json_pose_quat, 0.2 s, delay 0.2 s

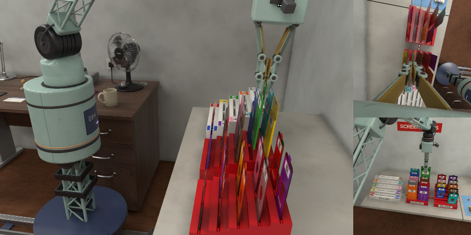R 833 -355 299, -5 0 -100, -100 -1 5, 1. Base. Camera 730 -1137 535, -16 90 -40, 99 17 0
{"arm": {"position": [0.833, -0.355, 0.299], "rotation": [0.020, 0.709, -0.704, -0.017], "gripper": 0.001}, "base": [0.000, 0.000, 0.000]}

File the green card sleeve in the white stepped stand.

{"arm": {"position": [0.840, -0.353, 0.407], "rotation": [0.019, 0.709, -0.704, -0.017], "gripper": 0.000}}
